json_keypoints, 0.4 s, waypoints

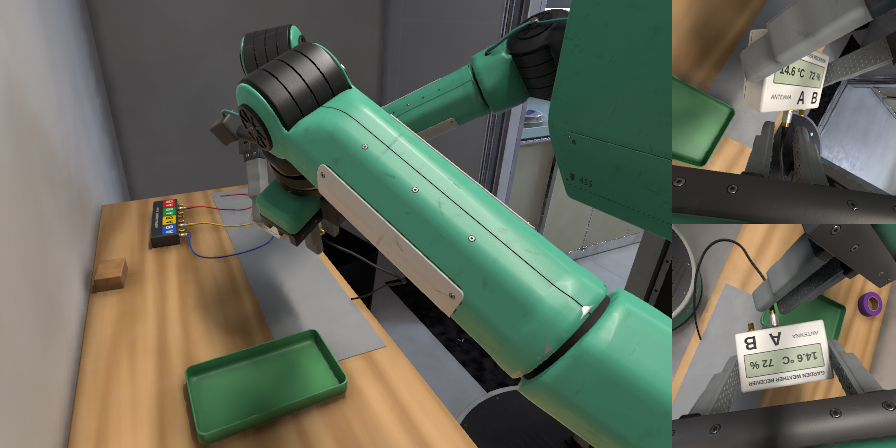R 570 -153 169, 12 51 -85, 79 46 39, 84. L 544 -97 160, -27 -45 -85, -82 -35 45, 20. Camera 710 340 404, -35 -83 -44, -92 39 0
{"right": {"points": [555.3, -214.3, 271.1, 528.6, -177.6, 148.4, 611.5, -129.2, 189.2]}, "left": {"points": [577.0, -42.2, 262.1, 528.2, -103.7, 169.2, 560.8, -89.7, 151.3]}}

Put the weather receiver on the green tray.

{"right": {"points": [555.7, -214.3, 271.3, 533.1, -175.4, 150.5, 608.1, -131.6, 187.4]}, "left": {"points": [576.1, -15.2, 285.9, 529.3, -77.4, 192.5, 561.8, -62.8, 174.9]}}
